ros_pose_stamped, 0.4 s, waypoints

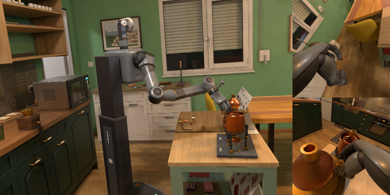R 279 -717 1007, 32 -26 -91, -63 -78 0, 23, tips 17 28 123, 25 68 124, 6 67 124, -13 42 58. L 522 351 1167, 0 0 -100, -100 9 0, 17, tips 17 -23 108, 26 -69 109, 6 -44 75, -13 -40 67. Base. Camera -1166 -1653 1464, 63 75 -20, 75 -65 -8
right_pose: {position: {x: 0.2789, y: -0.7166, z: 1.0066}, orientation: {x: 0.921, y: -0.327, z: 0.199, w: 0.070}}
right_gripper: {position: 0.0226}
right_thumb: {thumb_x: 0.0169, thumb_y: 0.0283, thumb_z: 0.1234}
right_index: {index_x: 0.0254, index_y: 0.0681, index_z: 0.1244}
right_middle: {middle_x: 0.0056, middle_y: 0.0667, middle_z: 0.1244}
right_ring: {ring_x: -0.0134, ring_y: 0.0417, ring_z: 0.0576}
left_pose: {position: {x: 0.5216, y: 0.3511, z: 1.1671}, orientation: {x: 0.676, y: -0.737, z: -0.002, w: 0.001}}
left_gripper: {position: 0.0168}
left_thumb: {thumb_x: 0.0173, thumb_y: -0.0233, thumb_z: 0.1081}
left_index: {index_x: 0.0260, index_y: -0.0692, index_z: 0.1087}
left_middle: {middle_x: 0.0056, middle_y: -0.0440, middle_z: 0.0747}
left_ring: {ring_x: -0.0131, ring_y: -0.0404, ring_z: 0.0665}
base: {forward: 0.0000, left: 0.0000, turn_left: 0.000}

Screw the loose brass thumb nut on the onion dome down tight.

right_pose: {position: {x: 0.2773, y: -0.7190, z: 1.0093}, orientation: {x: 0.975, y: 0.054, z: 0.215, w: -0.013}}
right_gripper: {position: 0.0252}
right_thumb: {thumb_x: 0.0169, thumb_y: 0.0258, thumb_z: 0.1233}
right_index: {index_x: 0.0252, index_y: 0.0681, index_z: 0.1244}
right_middle: {middle_x: 0.0056, middle_y: 0.0677, middle_z: 0.1244}
right_ring: {ring_x: -0.0134, ring_y: 0.0408, ring_z: 0.0611}
left_pose: {position: {x: 0.5216, y: 0.3510, z: 1.1678}, orientation: {x: 0.675, y: -0.738, z: -0.001, w: 0.000}}
left_gripper: {position: 0.0163}
left_thumb: {thumb_x: 0.0174, thumb_y: -0.0226, thumb_z: 0.1081}
left_index: {index_x: 0.0260, index_y: -0.0687, index_z: 0.1086}
left_middle: {middle_x: 0.0056, middle_y: -0.0439, middle_z: 0.0739}
left_ring: {ring_x: -0.0133, ring_y: -0.0402, ring_z: 0.0660}
base: {forward: -0.0001, left: 0.0000, turn_left: -0.001}
